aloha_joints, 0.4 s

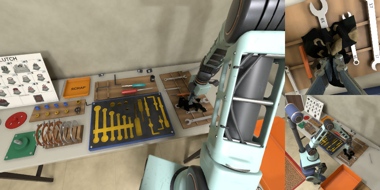R joints -10 36 -12 110 12 34 51, 491 5 49, 0 0 -100, -87 -50 0, 4. Torso joints 352. Base. Camera -10 157 680, 58 18 -80, 30 -96 0
[-0.180, 0.632, -0.207, 1.927, 0.208, 0.601, 0.888, 0.03, 0.352, 0.000, 0.000, 0.000]

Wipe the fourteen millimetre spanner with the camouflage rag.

[-0.086, 0.679, -0.204, 1.833, 0.207, 0.651, 0.808, 0.00, 0.352, 0.000, 0.000, 0.000]
